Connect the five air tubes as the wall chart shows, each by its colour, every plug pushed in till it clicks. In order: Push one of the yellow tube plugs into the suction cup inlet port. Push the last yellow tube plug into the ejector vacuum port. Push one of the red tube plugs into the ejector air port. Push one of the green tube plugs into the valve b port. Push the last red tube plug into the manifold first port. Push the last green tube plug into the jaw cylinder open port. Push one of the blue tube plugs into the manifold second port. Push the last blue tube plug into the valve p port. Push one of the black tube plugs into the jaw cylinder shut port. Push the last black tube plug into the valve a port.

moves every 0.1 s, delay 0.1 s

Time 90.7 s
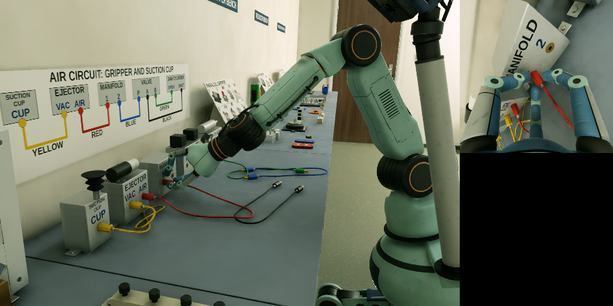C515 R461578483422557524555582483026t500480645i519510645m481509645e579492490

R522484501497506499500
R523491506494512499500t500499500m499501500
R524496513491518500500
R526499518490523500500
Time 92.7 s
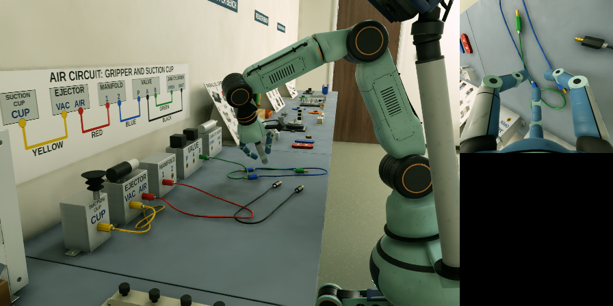C515 R527572524538583541428554457031t500477646i520511647m479512646e584490496

R529502528496543490500
R528502526496540489500
R524503522496534490500
R519507518496527492500
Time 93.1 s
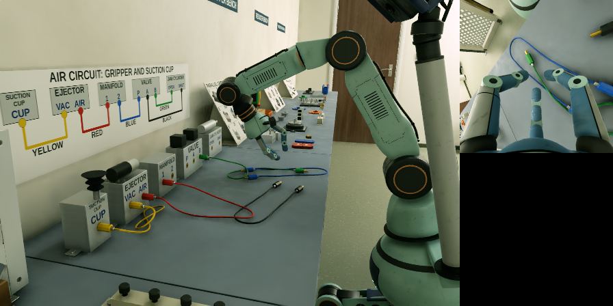C515 R540573535564576502424564503031t500477646i520511647m479512646e576495505

R513512512497518494500
R507517506498509496500
R502516502
R500510500
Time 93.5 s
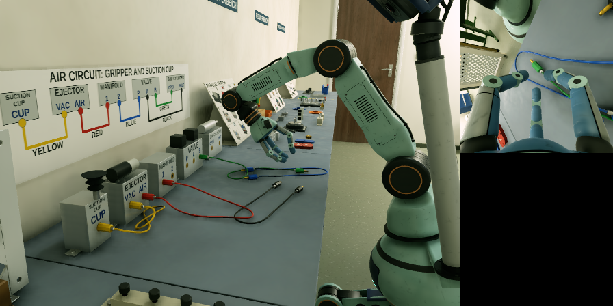C515 R547577540568570478434572521031t500477646i520511647m479512646e572499512

R500505500
hold
hold
hold
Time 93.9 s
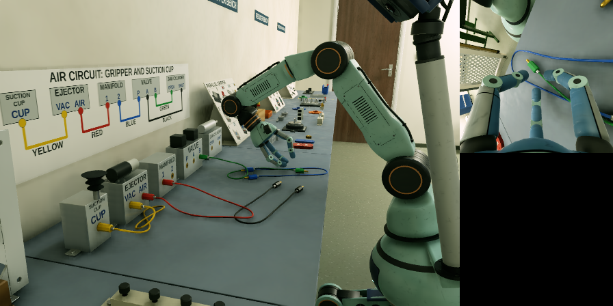C515 R547580540568569478434572521031t500477646i520511647m479512646e571500513

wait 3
R502501499t500502499i497499499m502499499
R505503498500501500500t500505498i493496497m507496497
R510505497t500501499i498499499m502499499
R515508495t500504499i495497498m505497498
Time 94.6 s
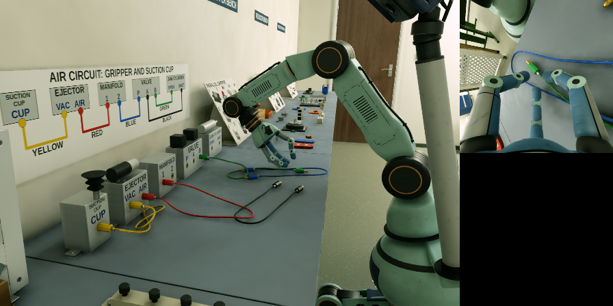C515 R549582539568569477434572521022t500480645i516509645m483510645e573499512

R518510493t500507497i491495496m508495496
R517512494500501500500m509495496
R512510496t500495502i506504503m495503503
R506508498t500493504
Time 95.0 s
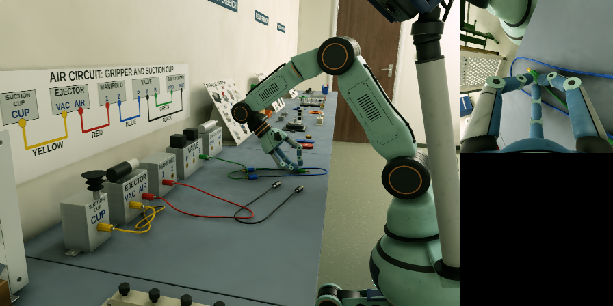C515 R556586536568569477434572522011t500484643i510506643m489506642e576497511

R502505499i509505504
R500503500m495504503
R500503500t500502499i501502501m499502501
Rt500509497i492497498m507498498
R501503500t500515493i484493492m515493492
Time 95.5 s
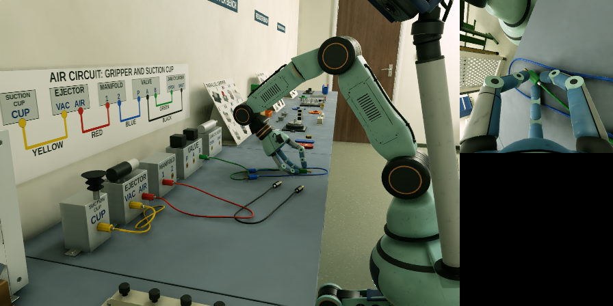C515 R556587536568570477434572522019t500480646i515506644m486506644e575497511

R501503500t500517491i479490487m520491488
Rt500509496i488494493m513495494
Rt500502500i494498498m506499498
Rt500508497i487494493m513494493
Rt500510495i485493490m516493490
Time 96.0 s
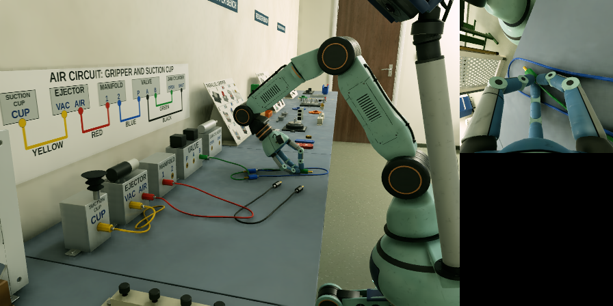C515 R556588536568569477434572522006t500488643i509504643m490504643e575497511

R500502500t500507497i490496494m511496494
Ri489495494m512495494
Rt500508496i488495493m513495493
Rt500505498i492497496m508498496
Rt500505499i493498497
Rt500503499i495499498m506499497
Rt500500501i498501500m502501500
Ri499501500
R501501500t500498501i502503501m499503501
R501499500t500493502i508506502m493506502
R501496499t500491502i509507502m492507502
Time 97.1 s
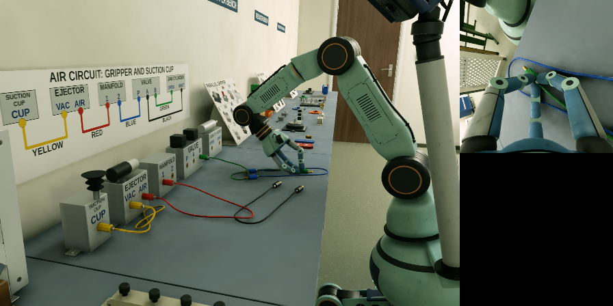C515 R556588536568569477434572522009t500486645i511505644m489504644e575497511

Ri509507502m491507502
Rm494505502
R500502500
R500503501
R500504500t500504500i498500501m502500501
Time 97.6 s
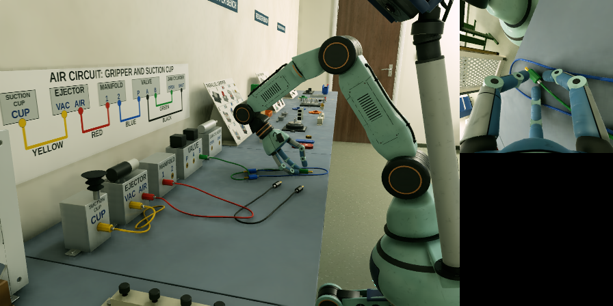C515 R557587536568570477434572522026t500478647i518510645m482509646e576497511

R500504500
Ri497501501m502501501
Rt500503499i498502500m503501500
Rt500506497i493499497m507499497
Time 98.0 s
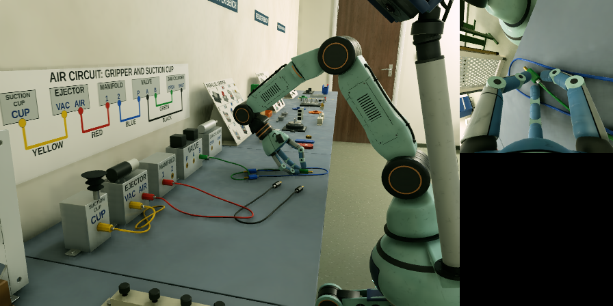C515 R556587536568570477434572522019t500482646i516506645m484506646e576497511

Rt500509496i490497495m511497495
Rt500512494i485494492m515494491
Rm513494493
Rt500504498i494498498m507498497
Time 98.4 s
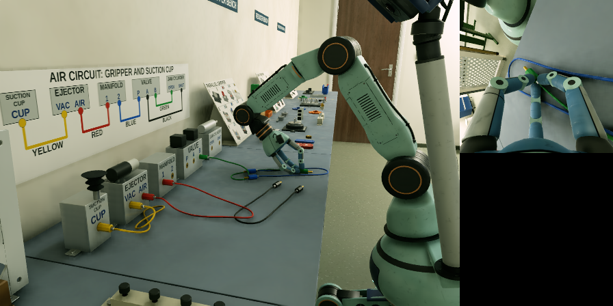C515 R557587536568570477434572522004t500489643i509504642m491504642e576497511

Rt500499501i500501501m501501501
Ri501502501m500502501
R500502500t500499501i500501501
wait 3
R501500500
Rt500496502i503503502m497503502
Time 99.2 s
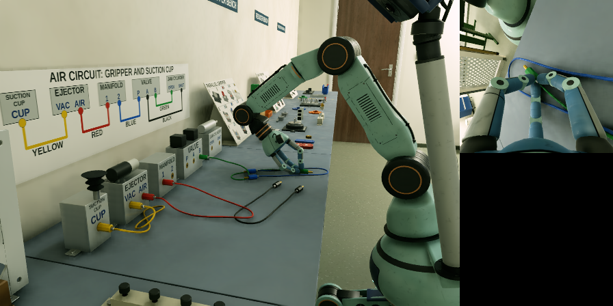C515 R556587536568569477434572522006t500489644i510504644m491504643e575497511

R500499500t500492503i507505503m493506503
Rt500491502i508506503m491506503
Rt500494501m492505502
Ri505505501m493505502
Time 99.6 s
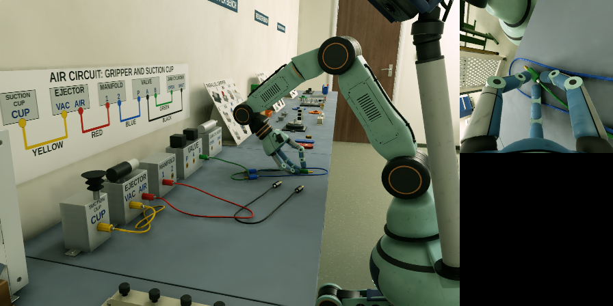C515 R556587536568569477434572522020t500480646i515508646m485508645e576497511

Ri505505501m494505502
Rt500498500i507506502m493506502
Ri507506502m492507502
R501501500i507506502m493507502
R502502499i506507502m493508502
